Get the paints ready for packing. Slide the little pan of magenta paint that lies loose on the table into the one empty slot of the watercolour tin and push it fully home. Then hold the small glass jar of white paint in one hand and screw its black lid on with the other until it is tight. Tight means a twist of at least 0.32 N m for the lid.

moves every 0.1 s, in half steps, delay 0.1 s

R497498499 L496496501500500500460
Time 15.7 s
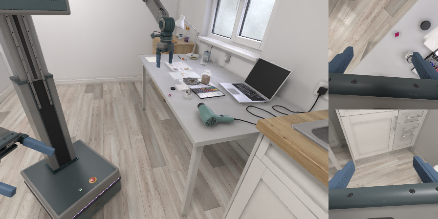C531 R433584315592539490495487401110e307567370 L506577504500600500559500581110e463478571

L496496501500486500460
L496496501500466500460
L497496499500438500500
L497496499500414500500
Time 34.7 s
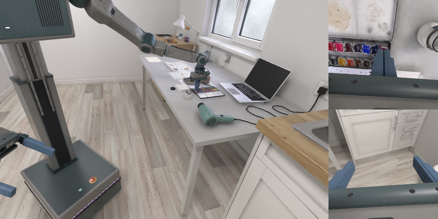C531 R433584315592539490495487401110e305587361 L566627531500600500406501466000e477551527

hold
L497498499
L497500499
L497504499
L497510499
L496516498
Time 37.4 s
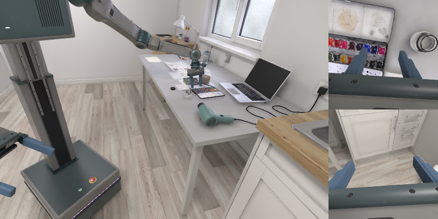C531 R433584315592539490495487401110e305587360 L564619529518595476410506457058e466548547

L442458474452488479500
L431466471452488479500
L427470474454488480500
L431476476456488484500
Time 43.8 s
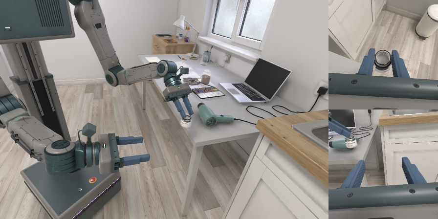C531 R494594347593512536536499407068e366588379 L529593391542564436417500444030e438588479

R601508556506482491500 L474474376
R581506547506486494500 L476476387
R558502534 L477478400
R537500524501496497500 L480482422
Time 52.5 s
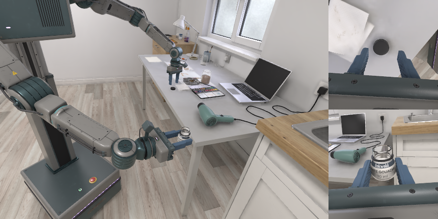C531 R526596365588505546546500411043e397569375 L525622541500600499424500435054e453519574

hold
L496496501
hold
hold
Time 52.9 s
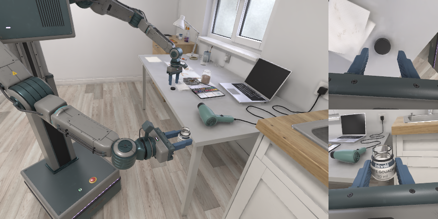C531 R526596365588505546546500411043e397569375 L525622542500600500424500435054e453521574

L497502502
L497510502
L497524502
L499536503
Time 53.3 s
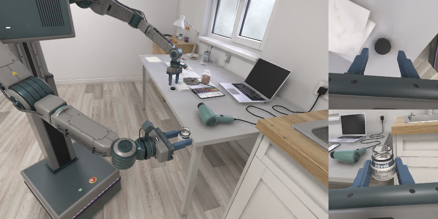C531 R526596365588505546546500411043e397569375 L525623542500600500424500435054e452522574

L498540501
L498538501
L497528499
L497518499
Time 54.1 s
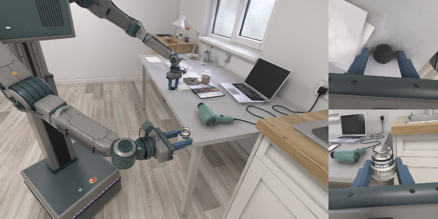C531 R526596365588505546546500411043e397569375 L525632542500600500424500435054e448536570

L497496499500500500460
L497496499500500500460
L496496501500500500460
L496496501502500499460
L496496501502500499490
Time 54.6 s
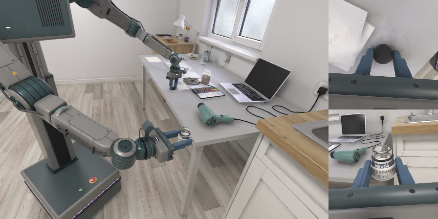C531 R526596365588505546546500411043e397569375 L525632542500600500424500435036e448536570

L497496499500500500490
L497496499500500500490
L499492498
L498486497
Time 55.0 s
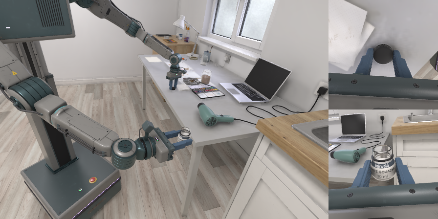C531 R526596365588505546546500411043e397569375 L525632542500600500424500435036e448536570

L498472487
L498460472
L499448448500502500500
L499440426
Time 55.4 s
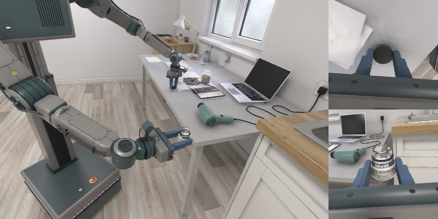C531 R526596365588505546546500411043e397569375 L525628540500600500424500435036e449534571

L501438403500504500500
L501442389
L502450376
L502458369500504500500
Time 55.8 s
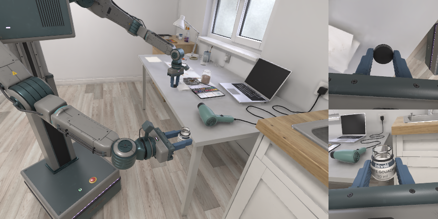C531 R526596365588505546546500411043e397569375 L525619525500600501423500436036e451534569

L504464364
L502468362500504500500
L503468359
L502470357499504498500
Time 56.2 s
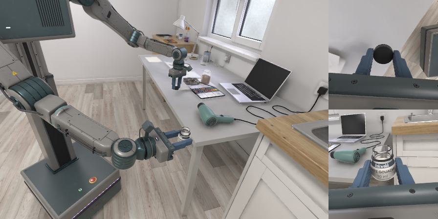C531 R526596365588505546546500411043e397569375 L527614503500600501422500438036e452550557

L502468357499504498500
L503470359
L503470359500504500500
L503470359500504500500
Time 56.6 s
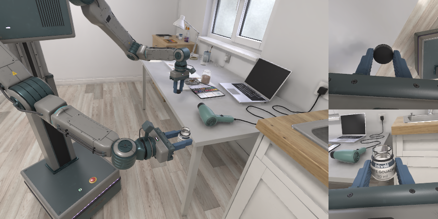C531 R526596364588505546546500411043e397569375 L528610481500600500421500439036e455567537

L503468359500504500500
L503466359499504498500
L501464360498504497500
L501462360497504495500
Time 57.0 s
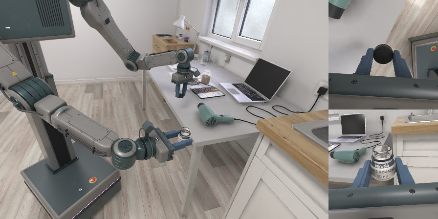C531 R526597364588505546546500411043e397569375 L529605458500600500419500441036e458576512

L504462361496504493500
L504462361495504492500
L504462361496504493500
L503460359497504495500
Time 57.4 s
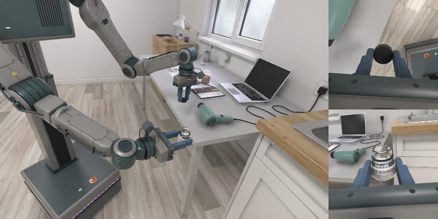C531 R526596365588505546546500411043e397569375 L530600436503600498418501443036e459578488

L501460360
L501460360500504500500
L501460363501504502500
L501460363505504504500
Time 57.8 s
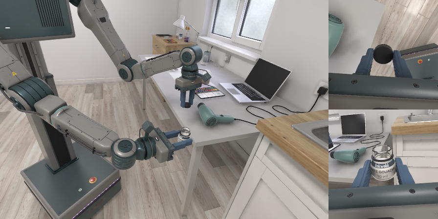C531 R526596364588505546546500411043e397569375 L531595414504600497417502444036e459574466

L501460363505504504500
L501460363505504504500
L497462365502504503500
L491464370
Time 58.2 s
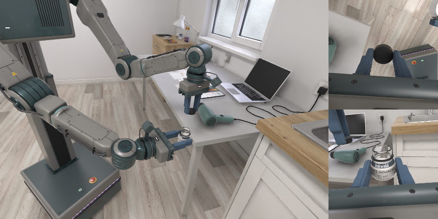C531 R526596364588505546546500411043e397569375 L532589392501600500416501446036e462564446

L481468381501502502500
L469472391500502500500
L459478409
L453484425
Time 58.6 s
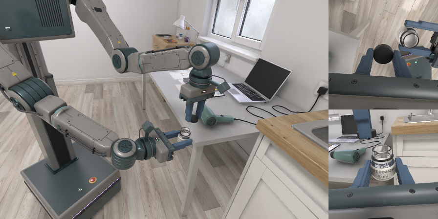C531 R526596364588505546546500411043e397569375 L530584373500600500415500447036e463552431

L457490445
L466492463
L478494478
hold
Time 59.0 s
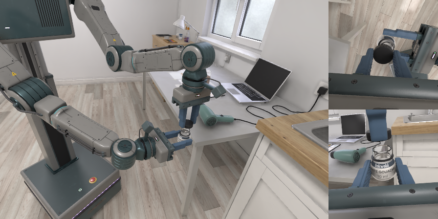C531 R525596364588505546546500411043e397569375 L524583364500600500415500447036e459548425

hold
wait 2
L496496501
hold
hold
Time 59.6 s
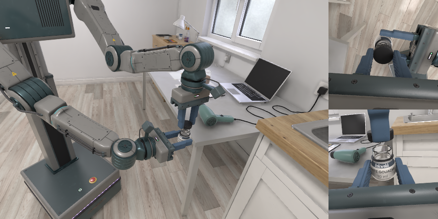C531 R526596364588505546546500411043e397569375 L523583363500600500415500447036e458548424

hold
L497504502
L498510504
L498518504
L498522504
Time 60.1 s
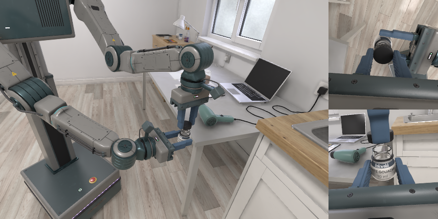C531 R525596364588505546546500411043e397569375 L523584363500600500415500447036e458548424

L497522502
L497518502
L498512501
L497510502498504501500
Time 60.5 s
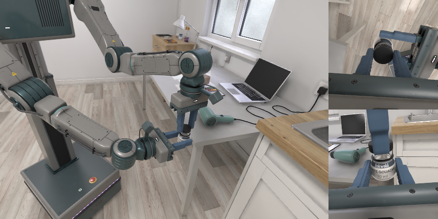C531 R525597364588506546546500411043e397569375 L523587363500600500415500447036e458549424

L497508502498522501500
L497502502498544501500
L497500502500572500500
L497500502500594500500
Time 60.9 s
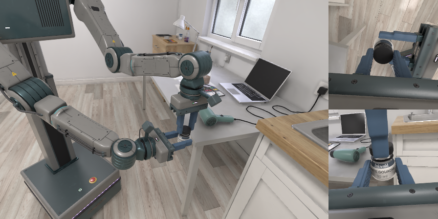C531 R525597364588506546546500411043e397569375 L523589363500600500410500455036e458550425

L497500502500614500500
L497500502500628500500
L497500502500636500500
L497500502498640501500
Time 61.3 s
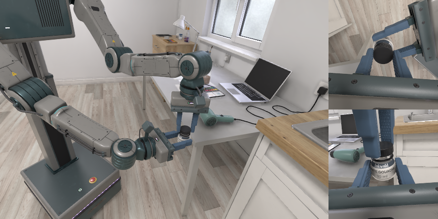C531 R525597364588506546546500411043e397569375 L523589363500600500401500510036e458550425

L496502501498642501500
L496502501498642501500
L496502501500642500500
L497500502500642500500
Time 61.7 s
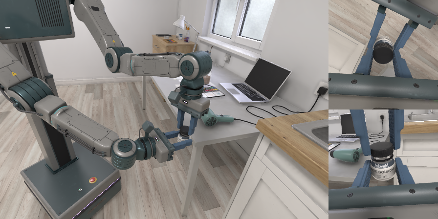C531 R525597364588506546546500411043e397569375 L523589363500600500435500576036e458550425

L497500502500642500500
L497500502500642500500
L497500502500642500500
L497500502500642500500
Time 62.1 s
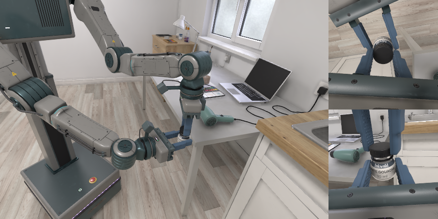C531 R525597364588506546546500411043e397569375 L523589363500600500507500600036e458550425

L497500502501642502500
L497500502501642502500
L497500502499642503500
L497500502498642501500
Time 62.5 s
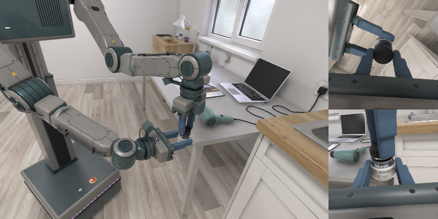C531 R526597364588506546546500411043e397569375 L523589363500600500575500566036e458549425

L497500502498642501500
L497500502500642500500
L495500503500642500500
L497500502500640500500
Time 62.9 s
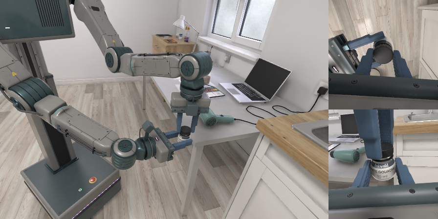C531 R526597364588506546546500411043e397569375 L523589363500600500600500495036e458550425

L497500502500634500500
L497500502500624500500
L497500502500606500500
L497500502500588500500
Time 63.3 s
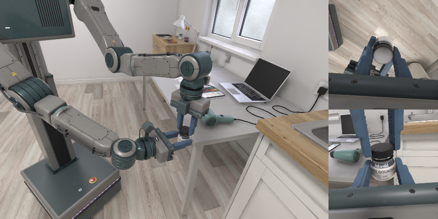C531 R526597364588506546546500411043e397569375 L523589363500600500570500429036e458550425

L497500502500568500500
L497500502500550500500
L497498502500532500500
hold
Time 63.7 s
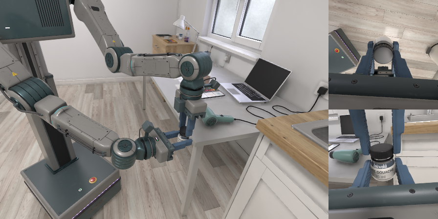C531 R526596364589505545545500411042e397570376 L523589363500600500536500407036e458550425

hold
hold
hold
R497496502500494500526
hold
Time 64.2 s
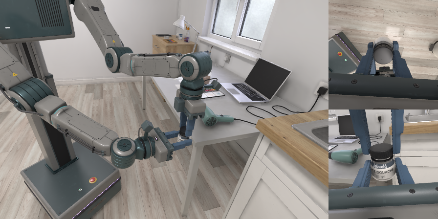C531 R526597364590505544544500410042e396570377 L523589363500600500531500405036e458550425

hold
hold
L498496501500502500500
hold
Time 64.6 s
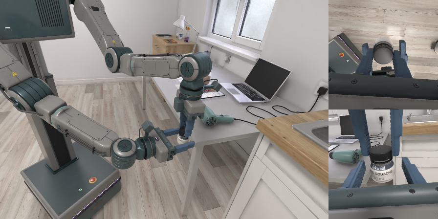C531 R526596364589505546546500411068e397570376 L523590363500600500528500404036e458550425

L499496503
R490496499 L506496506
R485494495 L515494512
R475494490 L528494525
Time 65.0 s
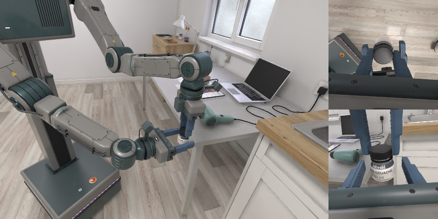C531 R525596364589505546546500411068e397569375 L523590363500600500528500404036e458550425

R464494485 L540496539
R452494479 L547498560
R445494474 L545500583
R445494474 L537502607
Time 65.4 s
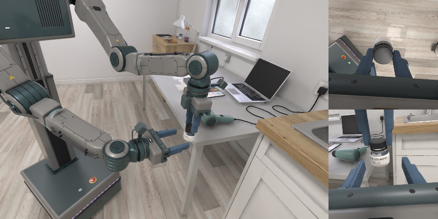C531 R520596361589505546546500411068e393573376 L530590369500600500528500404036e462549428

R450492478 L528504626
R460492483 L522506636
R471496488 L519506641
R481496493 L517508642499500498500
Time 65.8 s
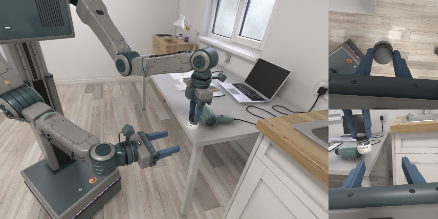C531 R512595358589505546546500411068e386578376 L535591389500600500528500404036e464558440

L515508643
L517508642498500497500
L515506643499500496500
L516506640
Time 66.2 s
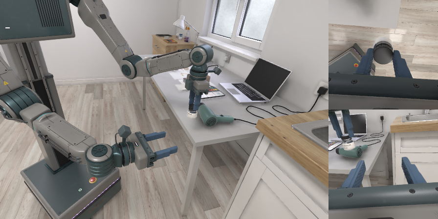C531 R511596357589505546546500411068e384579376 L538593412501600498528498404036e465567457

L514508642
L514512642
L514516642501500502500
L514518642502500503500
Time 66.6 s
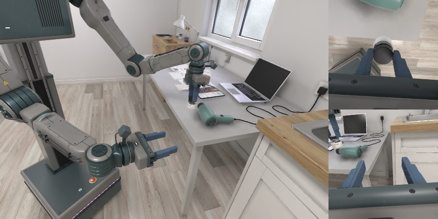C531 R511595357589505546546500411068e384579376 L540595434502600499528498404036e467571478

L514520642503500505500
L515520639
L515520639
L515520639
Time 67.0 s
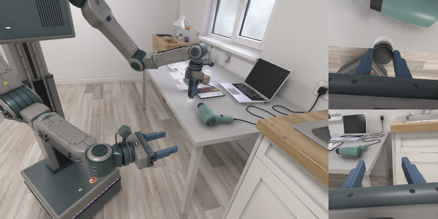C531 R511595357589505546546500411068e384579376 L543599457500600500528500404036e468571499

L514522642
L514522642
L515522639
L514524634
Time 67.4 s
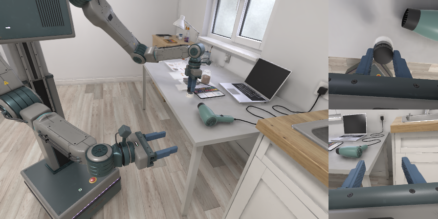C531 R511595357589505546546500411068e384579376 L545603479500600500528500404036e467566519

L514528627
L512534617
L510540606
L507546591
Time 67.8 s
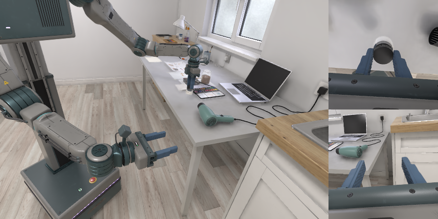C531 R511595357589505546546500411068e384579376 L548608499500600500528500404036e465559535

L507550579
L505548562
L505544547
L503534529
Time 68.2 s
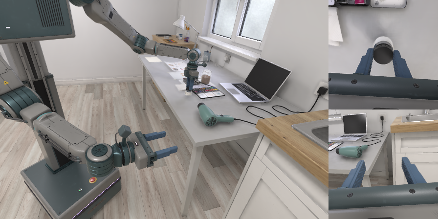C531 R511595357589505546546500411068e384579376 L549617512500600500528500404036e463556541

L498526516
L497516507
L497508502
hold
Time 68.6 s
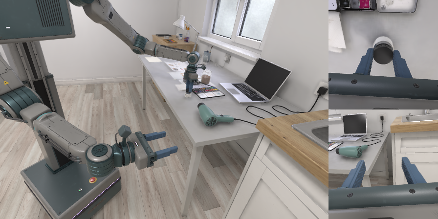C531 R511595357589505546546500411068e384579376 L549622515500600500528500404036e463557541

hold
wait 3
R500498500
hold
R499498498 L497500499
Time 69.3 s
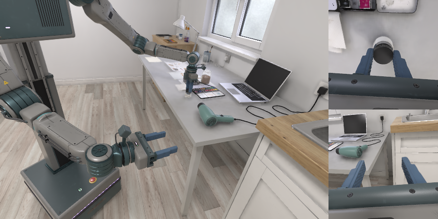C531 R511596357589505546546500411068e384579376 L549622515500600500528500404036e463557541

hold
hold
L497500499500500500522
hold
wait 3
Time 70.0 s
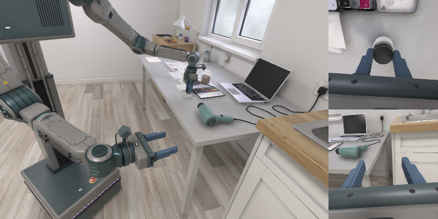C531 R511596357589505546546500411068e385578376 L549622515500600500528500404042e463557541

hold
L497492499
L497486499
L496476501
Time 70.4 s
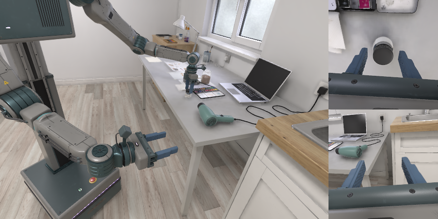C531 R511596357589505546546500411068e385578376 L549622515500600500528500404058e463557541

L494462499
L490446499
L482428498
L473418496
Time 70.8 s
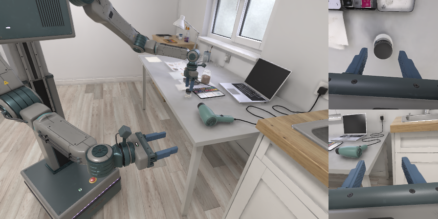C531 R511596357589505546546500411068e385578376 L549616515500600500528500404058e463555543

L469416496
L469426496
L473442496
L481462496
